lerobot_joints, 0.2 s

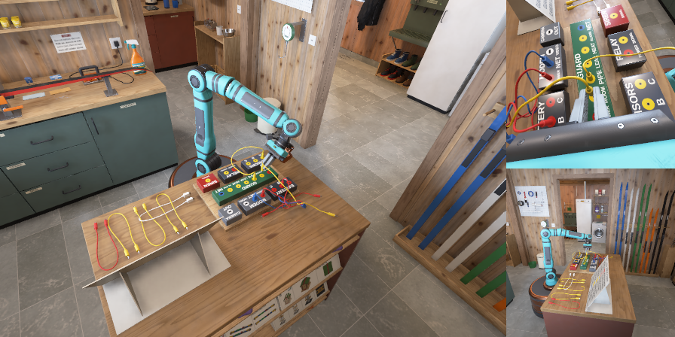R joints -44 -3 108 -38 93 -64, 517 243 114, 24 -62 -74, -93 -36 0, 11. Base. Camera 1442 -65 979, -71 20 -67, 23 97 4
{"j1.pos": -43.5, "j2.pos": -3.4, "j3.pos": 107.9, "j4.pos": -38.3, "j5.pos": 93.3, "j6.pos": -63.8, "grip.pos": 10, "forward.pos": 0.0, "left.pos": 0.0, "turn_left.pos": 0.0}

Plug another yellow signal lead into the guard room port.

{"j1.pos": -43.4, "j2.pos": -3.2, "j3.pos": 108.3, "j4.pos": -38.2, "j5.pos": 92.8, "j6.pos": -63.5, "grip.pos": 0, "forward.pos": 0.1, "left.pos": 0.1, "turn_left.pos": 0.0}
